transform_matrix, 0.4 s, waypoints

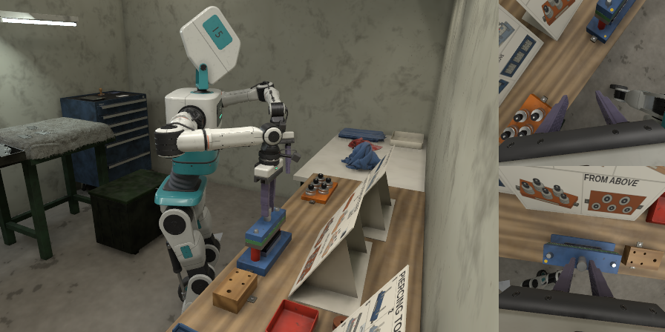R 351 -487 165, 0 0 -100, -41 -91 0, 33. L 410 -131 172, 7 -20 -98, -94 -33 0, 68. Base. Camera 304 -1550 687, -1 94 -33, 100 2 2
right matrix: 0.910 -0.414 0.002 0.351 -0.414 -0.910 0.001 -0.487 0.001 -0.002 -1.000 0.165; gripper: 0.033
left matrix: 0.323 -0.944 0.071 0.410 -0.923 -0.330 -0.198 -0.131 0.210 -0.002 -0.978 0.172; gripper: 0.068
base: 0.000 0.000 0.000

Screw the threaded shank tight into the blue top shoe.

right matrix: 0.914 -0.405 -0.002 0.351 -0.405 -0.914 0.000 -0.487 -0.002 0.001 -1.000 0.165; gripper: 0.000
